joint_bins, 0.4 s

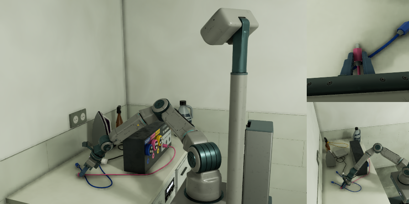R joints 48 68 55 91 95 -20 28, 742 -85 20, 61 19 -77, 32 -95 1, 18. Torso joints 587. Base. Camera -158 1057 698, 37 -91 -20, -93 -38 -2

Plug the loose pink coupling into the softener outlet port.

138 116 147 132 150 113 110 0 128 128 128 129
